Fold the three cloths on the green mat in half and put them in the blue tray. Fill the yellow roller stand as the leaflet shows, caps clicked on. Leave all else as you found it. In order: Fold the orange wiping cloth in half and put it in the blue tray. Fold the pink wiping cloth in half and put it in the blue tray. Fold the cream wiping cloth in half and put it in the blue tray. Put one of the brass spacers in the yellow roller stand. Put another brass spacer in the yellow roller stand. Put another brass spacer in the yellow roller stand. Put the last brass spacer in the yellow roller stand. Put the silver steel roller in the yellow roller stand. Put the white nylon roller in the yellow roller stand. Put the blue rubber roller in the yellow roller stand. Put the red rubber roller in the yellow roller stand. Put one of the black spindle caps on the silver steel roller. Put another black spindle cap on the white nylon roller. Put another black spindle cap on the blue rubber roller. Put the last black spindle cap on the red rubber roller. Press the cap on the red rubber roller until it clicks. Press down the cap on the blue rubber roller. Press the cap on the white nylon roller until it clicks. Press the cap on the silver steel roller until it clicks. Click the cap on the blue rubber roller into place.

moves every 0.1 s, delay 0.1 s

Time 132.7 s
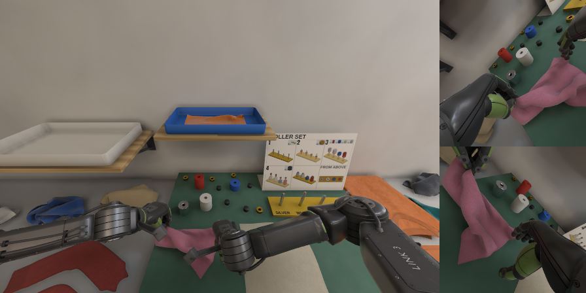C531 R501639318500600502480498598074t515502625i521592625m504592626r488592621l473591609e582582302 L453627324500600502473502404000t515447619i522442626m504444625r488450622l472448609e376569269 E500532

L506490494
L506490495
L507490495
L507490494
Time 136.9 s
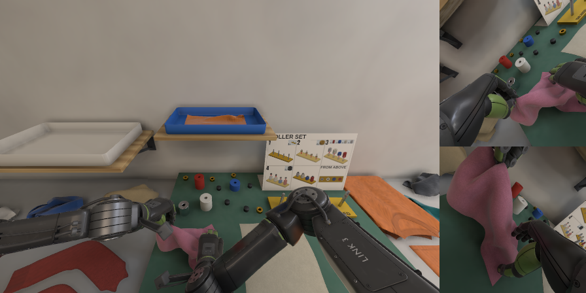C531 R490646313499598521502479598071t520506625i521592625m504592626r488592621l473591609e557581308 L459617320500600502473502404000t515447619i522442626m504444625r488450622l472448609e378567273 E500532

R508504491t493490498
R508504491t492490498
R509504491t492490498
R509503490t492490498
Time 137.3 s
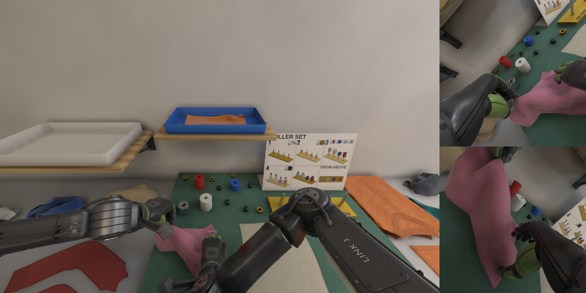C531 R493646310499598521502479598074t517503624i521592625m504592626r488592621l473591608e558581307 L459617320500600502473502404000t515447619i522442626m504444625r488450622l472448609e378567273 E500532

R509503490t492491498
R509503492
R507503493t495494499
R505503494t496496499
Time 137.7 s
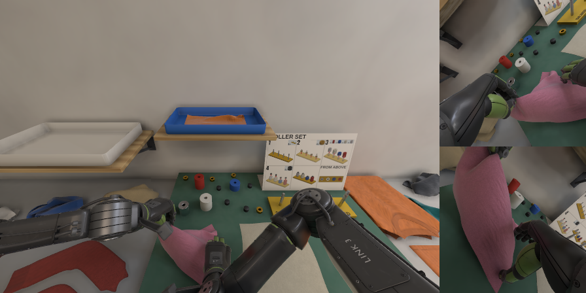C531 R495646308499598521502479598078t513499624i521592625m504592626r488592621l473591608e559582307 L459617319500600502473502404000t515447619i522442626m504444625r488450622l472448609e378567273 E500532

hold
Rt497497499
hold
Rt497498500
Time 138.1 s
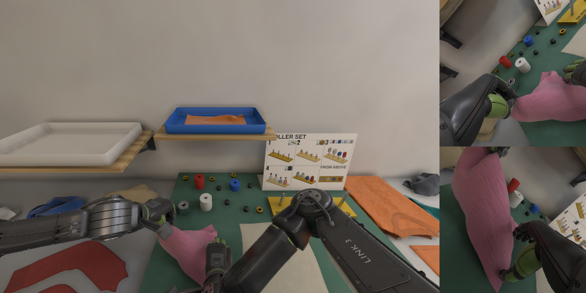C531 R496646307500598520502480598077t514500624i521592625m504592626r488592621l473592608e559582307 L459617320500600502473502404000t515447619i522442626m504444625r488450622l472448609e378567273 E500532

Rt498499500
Rt498500500
hold
Rt498500500
Rt499500500 L499502499
L498504498
Rt499500500 L496507498500501500500
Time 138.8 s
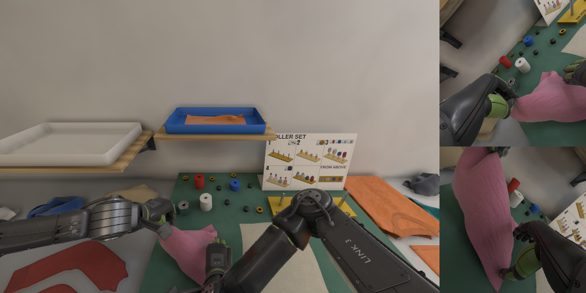C531 R496646307500598520502480598076t514501624i521592625m504592626r488592621l472592608e559582307 L458618319500600502473502404000t515447619i522442626m504444625r488450622l472448609e378567272 E500532

R502503499 L496508497500502500500
Rt499500500 L495508497500502500500
Rt499501500 L495508497
L495508498500501500500
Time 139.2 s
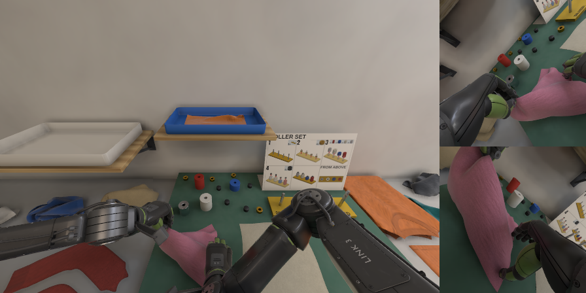C531 R496646307500598520502480598075t514501624i521592625m504592626r488592621l472592608e559582307 L456621319500600502471502404000t515447619i522442626m504444625r488450622l472448609e376568269 E500532

L495508498501502500500
L495507498501502500500
Rt500501500 L495508497500502500500
L495508498
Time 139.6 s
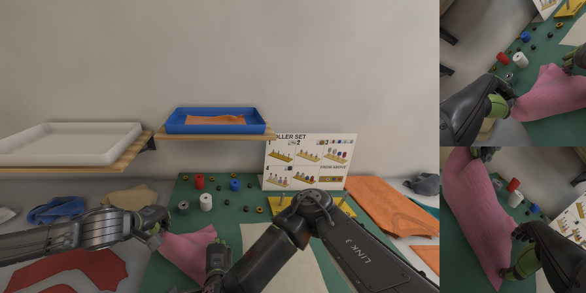C531 R496646307500598520501480598075t514501624i521592625m504592626r488592621l472592608e559582307 L454624318500600502468502405000t515447619i522442626m504444625r488450622l472448609e374568265 E500532

L496508498500501500500
Rt500501501 L496506498500501500500
L497504498500501500500
Rt500502501 L499503499
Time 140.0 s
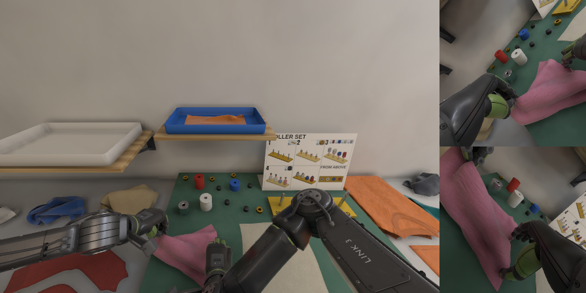C531 R496646307500598520501480598075t515501624i521592625m504592626r488592621l472592608e559582307 L451627317500600502467502406000t515447619i522442626m504444625r488450622l472448609e373568263 E500532

hold
hold
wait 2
Rt500501500
L502499500
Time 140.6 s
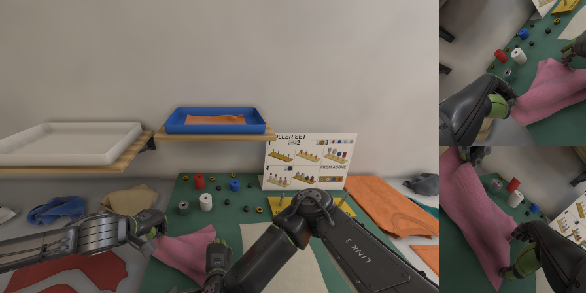C531 R496646307500598520501480598075t515502625i521592625m504592626r488592621l472592608e559582307 L451627317500600502466502406000t515447619i522442626m504444625r488450622l472448609e373568263 E500532

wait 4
Rt500502500
Rt500502499
R502500500
R501497500
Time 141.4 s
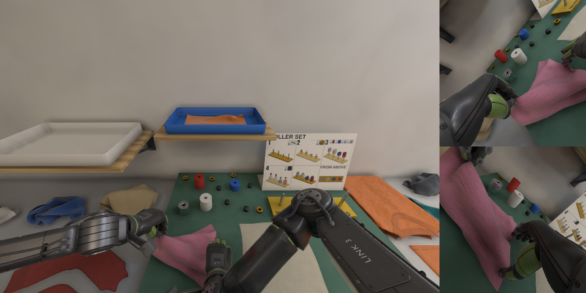C531 R496646307500598520501480598075t515502624i521592625m504592626r488592621l472592608e559582307 L451627317500600502466502406000t515447619i522442626m504444625r488450622l472448609e373568263 E500532

R500493501499499500500t500500501
R499490502498498500500t500498501i500501501m500501500r500501500l500502499
R499492504498497500500t500498500i500501500
R499497505497496499500t500497500i500502500m500503500r500503500l500504499
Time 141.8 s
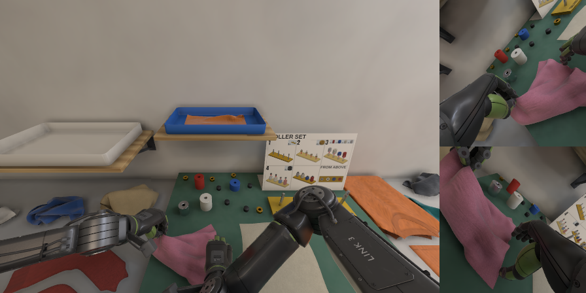C531 R495643308500598518499482598075t515502625i521593626m504592626r488593621l473592608e561579308 L451627317500600502466502406000t515447619i522442626m504444625r488450622l472448609e373568263 E500532

R498499509496494499500t500497500r500502500
R497501512494493500500t500497500i500503500m500503500r500503500l500504498
R496502513493492500500t500497500i500503500m500502500l500503499
R495502513494491499500t500496500i500504500m500504500r500503500l500503499
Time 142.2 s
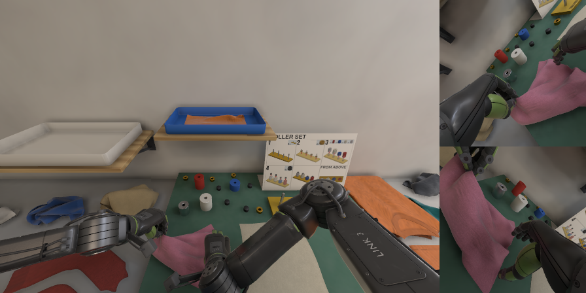C531 R494642312499599510490490599082t515499624i521595625m504595626r488596621l473596606e566574309 L451627317500600502466502406000t515447619i522442626m504444625r488450622l472448609e373568263 E500532

R496501512495493499500
R496502508496495500500t500499500r500502500
R498503504
R499504502
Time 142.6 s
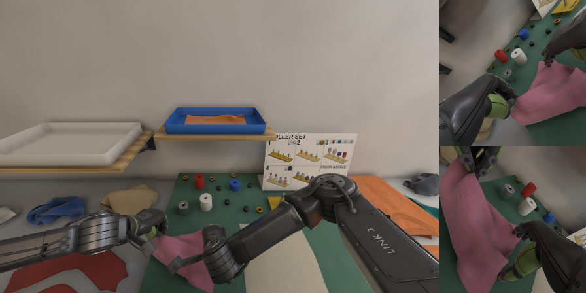C531 R492643316500600503480497598088t515495624i521598625m504599626r488599621l472599605e567571309 L451627317500600502466502406000t515447619i522442626m504444625r488450622l472448609e373568263 E500532

R499506500
R499507500
R500508500
R500509499
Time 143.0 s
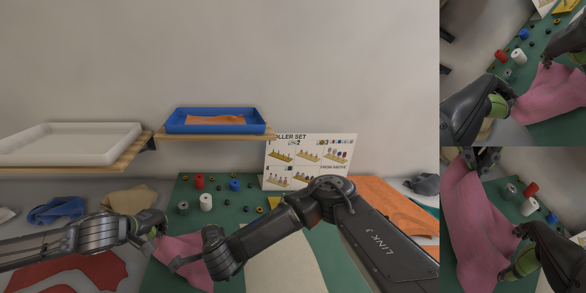C531 R491645317500600503480497598088t515496624i521598625m504599626r488599621l472599605e567573309 L451627317500600502466502406000t515447619i522442626m504444625r488450622l472448609e373568263 E500532

R500509499
R500507499
hold
hold
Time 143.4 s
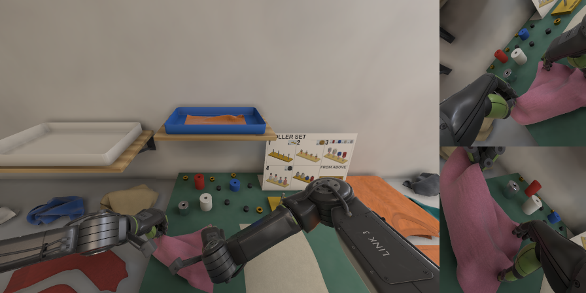C531 R491648317500600503480497598088t514495624i521598625m504599626r488599621l472599605e566574309 L451627317500600502466502406000t515447619i522442626m504444625r488450622l472448609e373568263 E500532

Rt501500500
hold
Rt501502500i500498500m500498500r500498500l500499501
Rt501507501i500496501r500495500l500496502
Rt501516502i500493501m500496500r500494500l500496502
Rt501520502i500491501m500495500
Rt501517501i500494500l500498501
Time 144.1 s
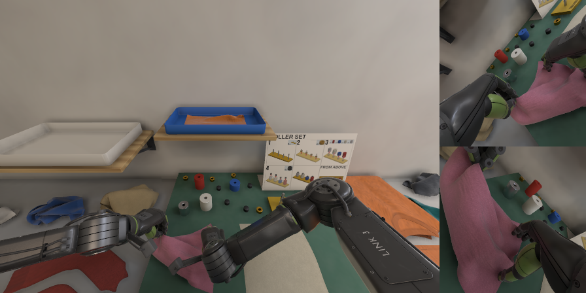C531 R491648317500600503480497598081t514498625i521593626m504596625r488593621l472595607e566574309 L451627317500600502466502406000t515447619i522442626m504444625r488450622l472448609e373568263 E500532

R501503501501500500500t501515501i500497500r500498500l500498501
Rt502515500i500497500m500497500r500497500l500498501
R501503502l500498501
Rt502518500i500496500m500496500r500498500
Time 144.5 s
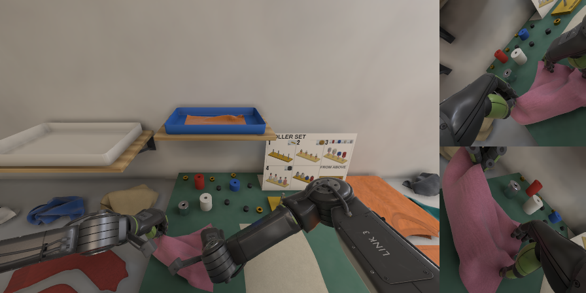C531 R491648316500600502480498598069t514505625i521587626m504592625r488590621l472592608e566574309 L451627317500600502466502406000t515447619i522442626m504444625r488450622l472448609e373568263 E500532

Rt502518499i500495500m500496500r500497500l500497501
R500503502t502519499i500495500m500496500
Ri500495499m500496499r500496500l500496500
Ri500496499m500495500r500493500l500494500
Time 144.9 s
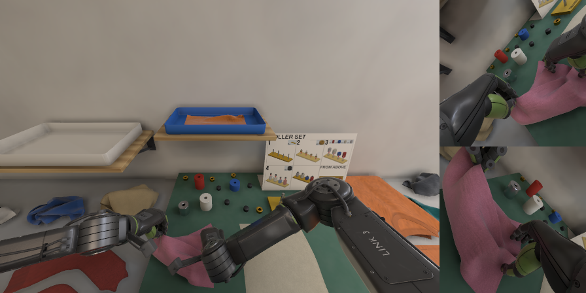C531 R491648317500600502480498598056t514512625i521581626m504587625r488587621l472588609e566574309 L451627317500600502466502406000t515447619i522442626m504444625r488450622l472448609e373568263 E500532

R501504502t502511499i500497499m500495500r500492500
R500504502t502507499i500500499m500497500r500496500l500497500
Rt501500499i500504500m500501500r500502500l500502500
Rt502495499i500508500m500504500r500506500l501502501
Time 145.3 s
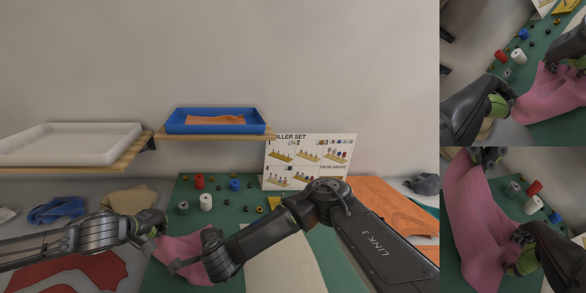C531 R490648317500600502480498598054t513512624i521579625m504583625r488581621l472584609e566574309 L451627317500600502466502406000t515447619i522442626m504444625r488450622l472448609e373568263 E500532

Rt502495500r500506500l500505500
Rt502496500
Rt502496501
Rt503496501
Rt503498501i500499500m500498500r500498500l500499500
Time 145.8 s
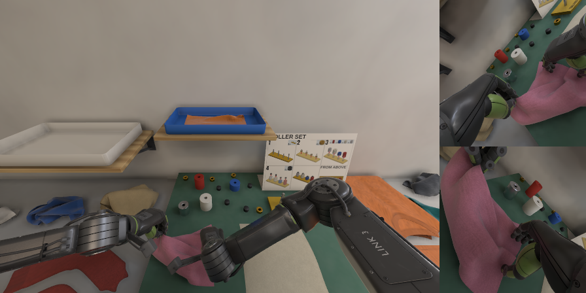C531 R490648317500600503480497598062t514509624i521586625m504586625r488587621l472588609e566574309 L451627317500600502466502406000t515447619i522442626m504444625r488450622l472448609e373568263 E500532

hold
Rt502501500i500498500m500499500r500494500l500494500
Rt502507500i500496500m500499500
R501504498t502512499i500493500m500498500r500496500l500496500
Rt503521498i500489500m500495500r500497500l500498500
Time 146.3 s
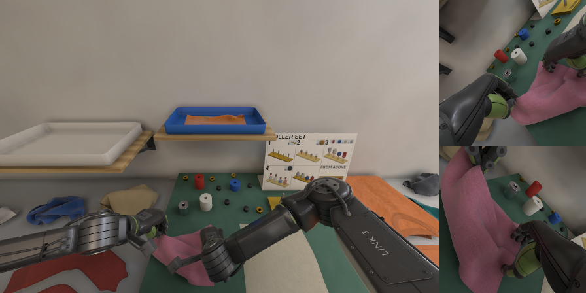C531 R490648317500600503480497598058t513510624i521582625m504584625r488581621l472582609e566574309 L451627317500600502466502406000t515447619i522442626m504444625r488450622l472448609e373568263 E500532

Ri500491499m500494499r500497500l500497500
R500504501t503516498m500494499r500495500l500495500
Rt502510499i500497500m500495500r500493500l500493500
Rt502506499r500494500
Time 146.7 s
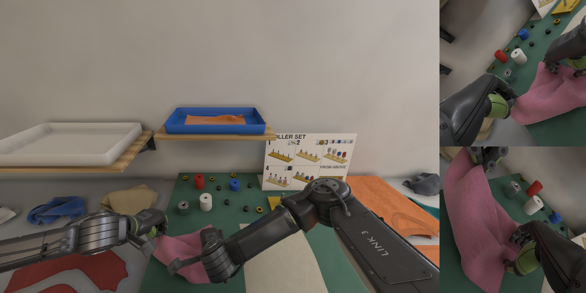C531 R490648317500600502479498598039t514521624i521572624m504577624r488576622l472578609e565574309 L451627317500600502466502406000t515447619i522442626m504444625r488450622l472448609e373568263 E500532

Rt502504500i500500501r500495500l500496500
Rt502503500m500499500l500497500
Rt502503500r500498500
Rt502503500r500498500l500498500
Rt502502500
hold
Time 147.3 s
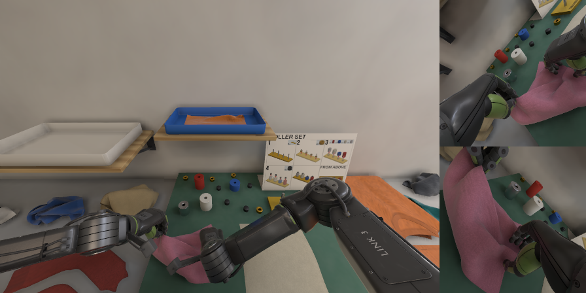C531 R490648317500600503480497598039t513519624i520572625m504575625r488569621l472571609e565574309 L451627317500600502466502406000t515447619i522442626m504444625r488450622l472448609e373568263 E500532

R502504500t502501500i500502500m500501500r500503500l500502500
Rt502496500i501507500m500505500r500509500l500509500
Rt502492500i501510500m500508500r500513500l501511500
Rt501491500i500509500m500507500r500512500l500512500
Rt501491501
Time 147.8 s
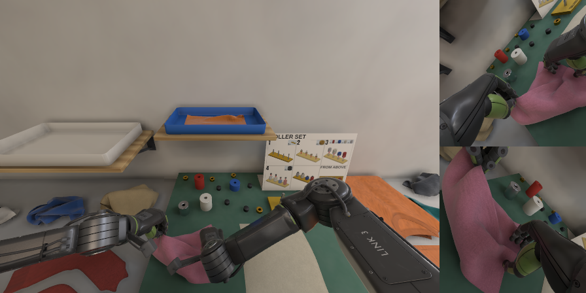C531 R490648317500600503480497598049t514517624i521580625m504581625r488579622l473581610e565574309 L451627317500600502466502406000t515447619i522442626m504444625r488450622l472448609e373568263 E500532

Rt502490501
Rt502490501
Rt502489500
Rt502488500
Rt502486500i500502500m500502500r500502500l501501500
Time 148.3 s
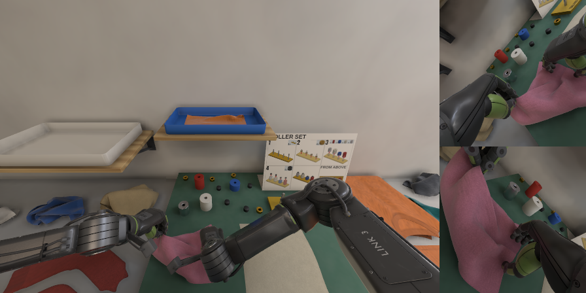C531 R490648317500600503480497598054t515514624i521583625m504583625r488584622l472586610e565574309 L451627317500600502466502406000t515447619i522442626m504444625r488450622l472448609e373568263 E500532

Rt502483500i500503500m500504500r500503500l501502500
R502504496t502483500i500503500l500503500
Rt502483499
Rt502483498i500503500m500503500r500503500l500503499
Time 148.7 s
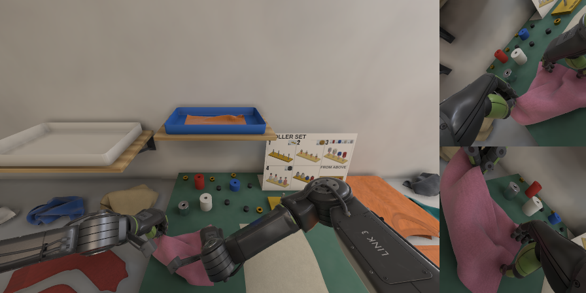C531 R490648317500600503480497598066t516506625i521586625m504587625r488587622l473588610e566574309 L451627317500600502466502406000t515447619i522442626m504444625r488450622l472448609e373568263 E500532

Rt501484498i500504500m500503500r500504500
R502504496t501485498i500506500m500505501r500506500l500506498
Rt500489498m500505500r500505500
R502503497t499490498i500506500m500507500r500506500l500505498
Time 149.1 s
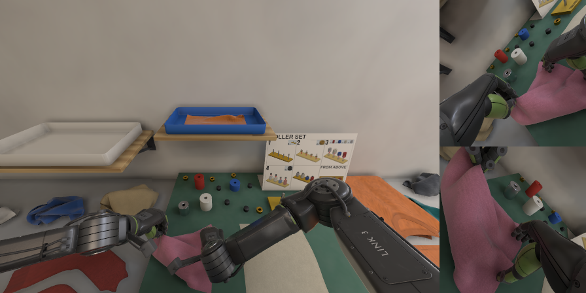C531 R490648317500600503480497598086t517491623i521592625m504591625r488593622l472594607e566574309 L451627317500600502466502406000t515447619i522442626m504444625r488450622l472448609e373568263 E500532

Rm500508500l500504498
R502502498i500505500m500510500r500505500l500504498
R502502499i500505500m501511500r500504500l500504498
Rt499501500i500503500m501510500r500503500
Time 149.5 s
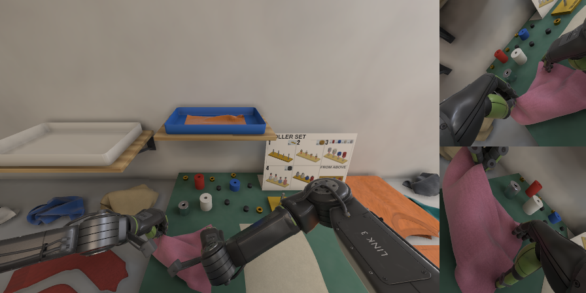C531 R491648316500600504480496598096t516485622i521599626m504600625r488599622l473597606e566575309 L451627317500600502466502406000t515447619i522442626m504444625r488450622l472448609e373568263 E500532

Rt499502501
Rt499504502
Rt499505502m500503500
Rt499509502i500499500m500501500r500496500l499499501
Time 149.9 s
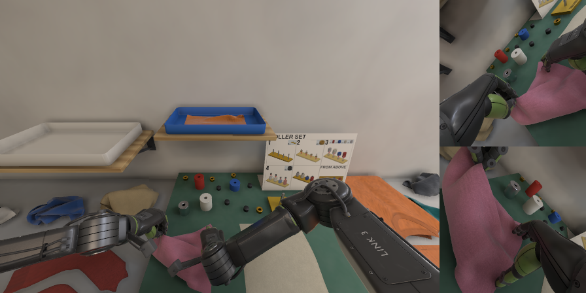C531 R491648316500600503480497598096t516486623i521600625m504604625r488600622l473599605e566575309 L451627317500600502466502406000t515447619i522442626m504444625r488450622l472448609e373568263 E500532

Rt499515504i500496501m500497501
Rt500526505i500490502m500493501
Rt500534503i500485502m500490501
Rt501528502i500490501m500493500
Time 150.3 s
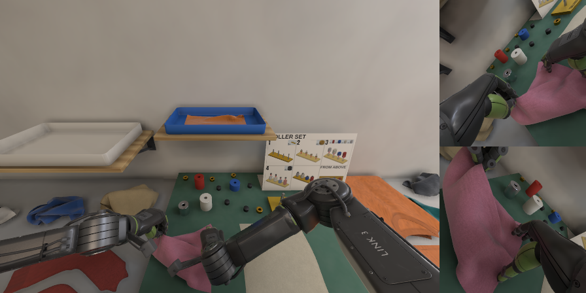C531 R491648316500600503480497598080t514500626i521591627m504599626r488597622l472597606e566574309 L451627317500600502466502406000t515447619i522442626m504444625r488450622l472448609e373568263 E500532

Rt501519501i500496500
Rt501511500i500502500r500498500l501498501
Rt501505499i500504499m500501500
R502504502503500500500t501501499i500506499m500502500r500498500
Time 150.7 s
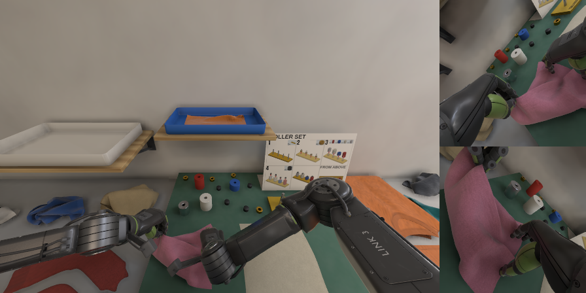C531 R491648316500600502480498598073t514503626i521587627m505596626r488595622l472596607e566574309 L451627317500600502466502406000t515447619i522442626m504444625r488450622l472448609e373568263 E500532

R502503501505500500500t501500500i500506499r500498500l500498501
R502502499507500500500t500501500r500498500
R502501498508500500500t500492499i500508499m500503500r500507500l500505498
R502502498507500500500t500491499
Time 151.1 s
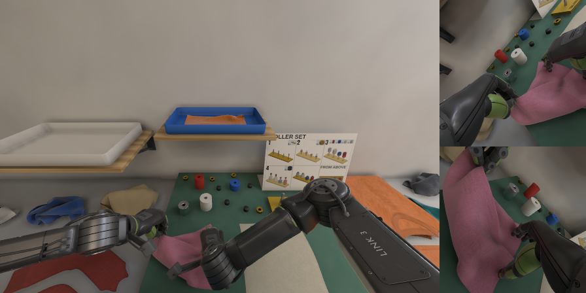C531 R491647316500600510479491597082t515500625i521595626m504598626r488595622l472595607e565575309 L451627317500600502466502406000t515447619i522442626m504444625r488450622l472448609e373568263 E500532

R501503498t500490498
R501503495502500500500t499490498
R502504493
R502504492t500491498
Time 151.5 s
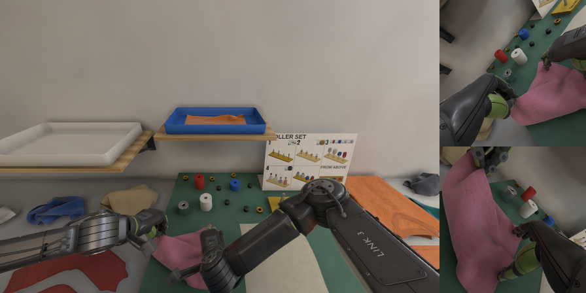C531 R491647316500599513480487597090t515495625i521600626m504600626r488601622l473599605e564575309 L451627317500600502466502406000t515447619i522442626m504444625r488450622l472448609e373568263 E500532

R502503491t500492498
R501504489
R501503489t501493498
R501503489
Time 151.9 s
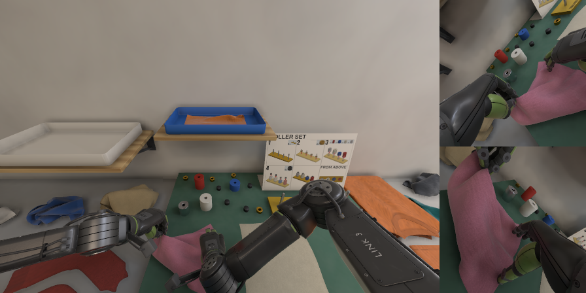C531 R491647313500599513480487597093t513492624i521600626m504600626r488601622l473599605e563576308 L451627317500600502466502406000t515447619i522442626m504444625r488450622l472448609e373568263 E500532

R501503491
Rt503495499
R501503496t503496499
hold
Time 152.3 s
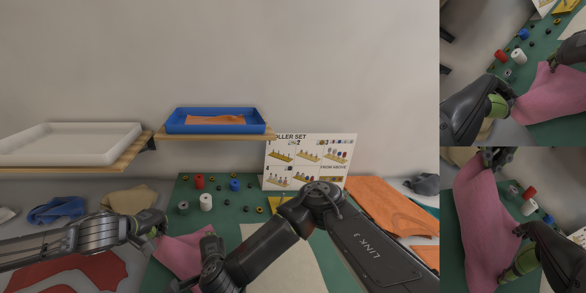C531 R491647311500599513480487597093t514492624i521600626m504600626r488601622l473599605e562577308 L451627317500600502466502406000t515447619i522442626m504444625r488450622l472448609e373568263 E500532

Rt503497499
Rt503499499i500499500m500499500r500499500
R501501498t502503501i500498500r500494500l500497501
R501499498t502511503i500494501m500497500r500494500
R500497500500500500500t501502501i500499500m499500500r500499500l499501500
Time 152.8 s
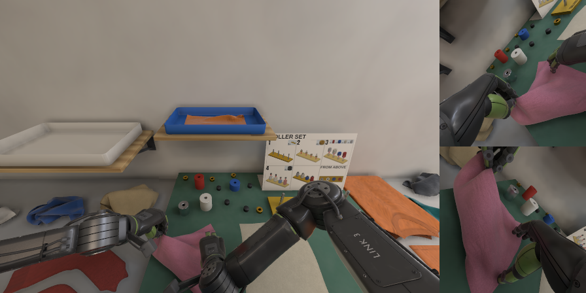C531 R491647311500599513479487597090t514493624i521598626m504599626r488597622l473595607e562576309 L451627317500600502466502406000t515447619i522442626m504444625r488450622l472448609e373568263 E500532

R500495502499500500500t501507501i500498500m499500500r500499500l499502499
R500495503498500500500t500496499i500502500
R500497503498500500500t500500499i500497500m500496500r500497500l500499500
R500499505498501500500t500500499
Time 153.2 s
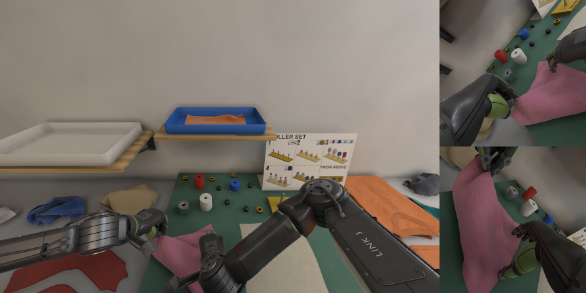C531 R491645312500599511479490597086t515497625i521597626m504599626r488595622l473593608e563574309 L451627317500600502466502406000t515447619i522442626m504444625r488450622l472448609e373568263 E500532

R500500506497500501500t500504499i500498499m500496499r500496500l499500500
R500500507496500501500i500498499m500496499
R499501507496500500500t500504500i500497500m500495500r500495500l499500500
R499502506496500500500t500505500i500495500m500495500
